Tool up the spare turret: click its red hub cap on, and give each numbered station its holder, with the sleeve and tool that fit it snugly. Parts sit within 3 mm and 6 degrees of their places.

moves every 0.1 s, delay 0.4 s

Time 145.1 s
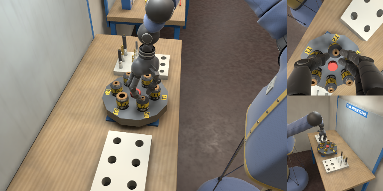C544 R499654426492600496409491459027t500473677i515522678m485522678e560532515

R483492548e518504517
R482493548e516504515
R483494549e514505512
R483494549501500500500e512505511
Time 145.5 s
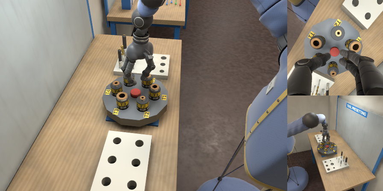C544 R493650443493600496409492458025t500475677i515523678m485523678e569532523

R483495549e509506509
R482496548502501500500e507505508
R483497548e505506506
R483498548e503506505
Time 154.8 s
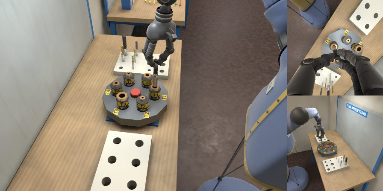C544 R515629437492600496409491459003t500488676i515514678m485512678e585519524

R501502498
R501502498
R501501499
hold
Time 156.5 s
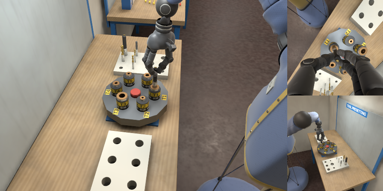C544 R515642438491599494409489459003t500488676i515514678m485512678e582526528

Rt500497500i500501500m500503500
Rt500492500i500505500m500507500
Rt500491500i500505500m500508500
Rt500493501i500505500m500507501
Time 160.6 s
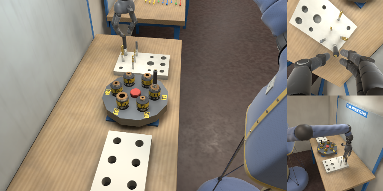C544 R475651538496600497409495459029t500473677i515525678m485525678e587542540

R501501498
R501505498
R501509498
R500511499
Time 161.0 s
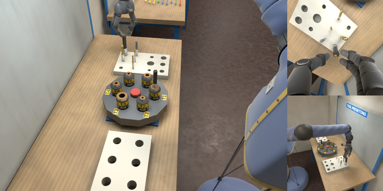C544 R475651538496600498409495459029t500473677i515525678m485525678e586542540

R500512499e496506501
R501511499t500505500i500496500m500496500
R501507498t500506500i500495500m500495500
R501504499t500506500i500495500m500495500
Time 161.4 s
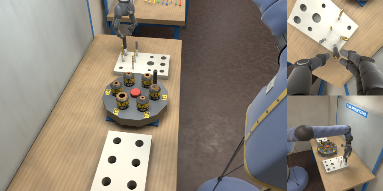C544 R475655538496600498409495458029t500473677i515525678m485525678e585544541

Rt500506500i500495500m500495500
R501500499t500506500i500495500m500495500
Rt500506500i500495500m500495500
Rt500503500i500499500m500494500
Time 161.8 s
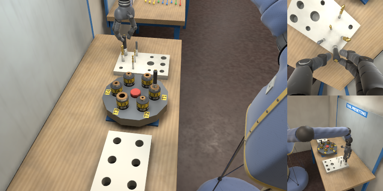C544 R475659538496600498409495459018t500480677i515520678m485520678e585545541

Rt500508497i500494498m500494498
Rt500515493i500488495m500489495
Rt500519491i500486494m500487494
Rt500514493i500489496m500489495
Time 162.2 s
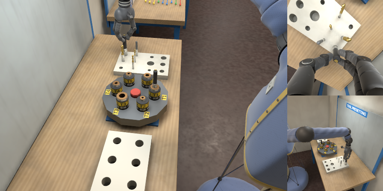C544 R475659538496600498409495459011t500483678i515517679m485517679e585545541

Rt500516493i500488496m500488495
hold
Rm500487495
Rt500517493i500487495
hold
Rt500517492m500486495
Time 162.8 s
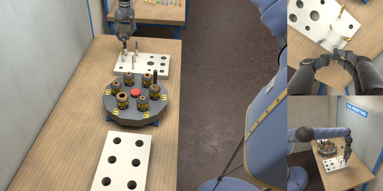C544 R475659538496600498409495459008t500485677i515516678m485516678e585546541

Rt500518492i500486495
R500496499m500486494
Rm500485494
Rt500520491i500485494
R501497498t500521490i500484493m500483493
hold
R501491498
R501481499
R501467498
R501454497e501482491
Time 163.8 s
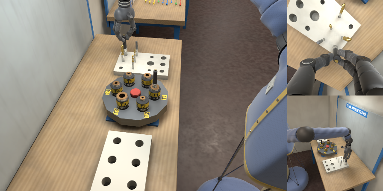C544 R475659538496600498409495459007t500486676i515516678m485515678e585546541

R501445494e501477488
R501442489e500475486
R501444482e499476485
R501447474e498477484
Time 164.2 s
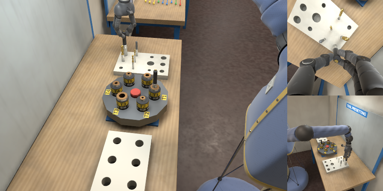C544 R475648538495600498409495459007t500486676i515516678m485515678e587541540

R501456464e497478484
R502468454e498473480
R503480447e497477481
R503488443e495487487
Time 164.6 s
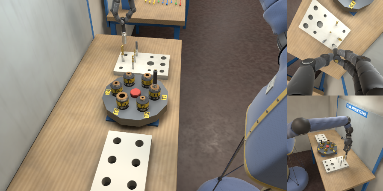C544 R475626531495600498409495459007t500486676i515515678m485515678e589530534

R503494442499500500500e493495492
R503497442e492498493
R503497442499500501500e490498492
R503496441e488498491
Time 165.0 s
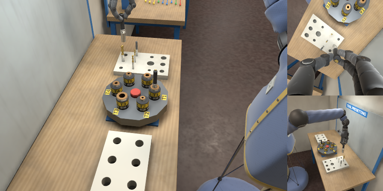C544 R476617510495600499409495459007t500486676i515516678m485515678e588520527

R503496440e486497490
R503497440e484498488
R503497441e484498487
R503498441e483498486
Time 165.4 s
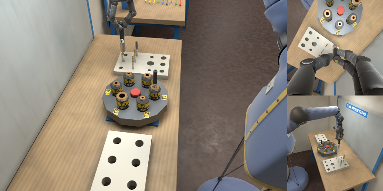C544 R477616487495600499409494459007t500486676i515515678m485515678e585517522

R503499441498500501500e481498485
R503500441e480499484
R503501442e478500482
R503503443e477501480
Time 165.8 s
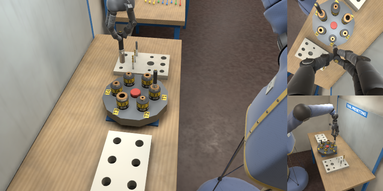C544 R478616462494600499409494459007t500486676i515515678m485515678e578515516

R502504448e478502481
R502507456e479504485
R502510469e483506491
R501512482e489508498
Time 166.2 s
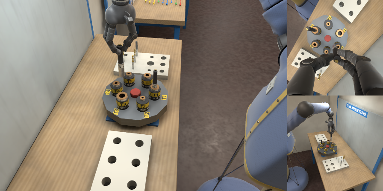C544 R478618439494600498409494459007t500486676i515515678m485515678e569513507

R501509492e493508501
R501504497e497506503
Re499503503
R501498498
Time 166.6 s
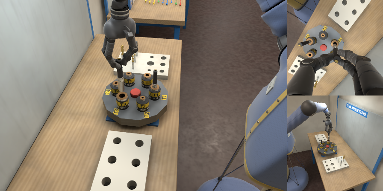C544 R479623425494600498409493459007t500486676i515515678m485515678e562515501

hold
hold
hold
hold
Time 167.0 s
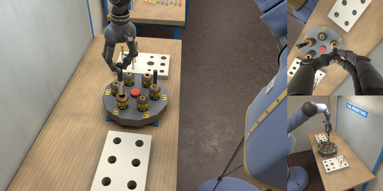C544 R479624424494600497409493459007t500486676i515515678m485515678e561516502

hold
R501498499
hold
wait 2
R501499498
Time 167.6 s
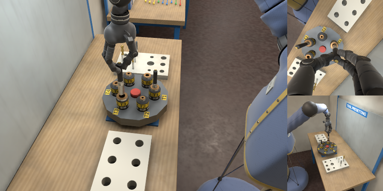C544 R479625424494600497409493459007t500486676i515515678m485515678e561516502

R502500497
R502501497
R501501498
R501501499
R501501499
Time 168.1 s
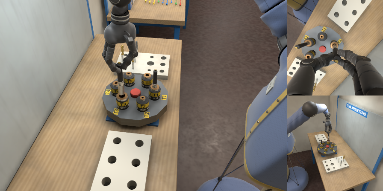C544 R479625424494600497409493459007t500486676i515515678m485515678e560516502

R501501499
R501502498
R501502498
R500502498
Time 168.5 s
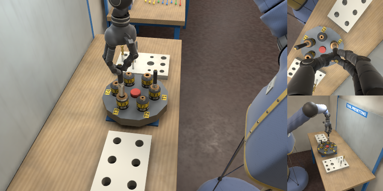C544 R479627424494600497409493459007t500486676i515515678m485515678e560517502

R500500499
hold
hold
hold
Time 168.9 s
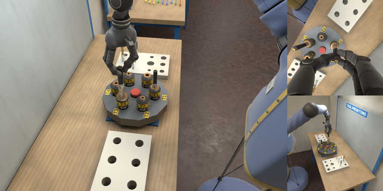C544 R479629424494600497409493459007t500486676i515515678m485515678e559518502

R501501498
R501506498
R500511498e494507500
R500513498501500500500e494506499
R501513498e493507500
